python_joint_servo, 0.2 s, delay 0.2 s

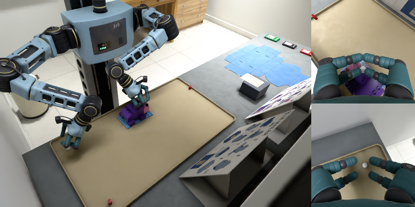R joints 96 63 -117 113 -108 106 71, 374 -402 66, -22 -58 -78, -93 36 0, 21, tips 19 -19 109, 19 19 109, -19 19 109, -19 -19 109. L joints 103 -8 -110 92 -101 99 54, 432 -15 115, 44 46 -78, 72 -69 0, 0, tips 19 6 108, 19 -7 108, -19 -11 109, -19 10 110. Torso joints 617. Base. Camera 987 -468 805, -53 48 -70, 64 77 4
right.servo_j([1.681, 1.106, -2.037, 1.968, -1.889, 1.854, 1.243])
right.gripper.move(0.021)
right.move_thumb(0.019, -0.019, 0.109)
right.move_index(0.019, 0.019, 0.109)
right.move_middle(-0.019, 0.019, 0.109)
right.move_ring(-0.019, -0.019, 0.109)
left.servo_j([1.797, -0.140, -1.928, 1.613, -1.755, 1.736, 0.947])
left.gripper.move(0.000)
left.move_thumb(0.019, 0.006, 0.108)
left.move_index(0.019, -0.007, 0.108)
left.move_middle(-0.019, -0.011, 0.109)
left.move_ring(-0.019, 0.010, 0.110)
torso.move(0.617)
base.move(0.000, 0.000, 0.000)

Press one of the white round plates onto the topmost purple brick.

right.servo_j([1.656, 1.150, -2.031, 1.913, -1.848, 1.853, 1.308])
left.servo_j([1.795, -0.153, -1.923, 1.606, -1.756, 1.732, 0.942])
left.move_index(0.019, -0.006, 0.108)
left.move_middle(-0.019, -0.007, 0.108)
left.move_ring(-0.019, 0.007, 0.108)
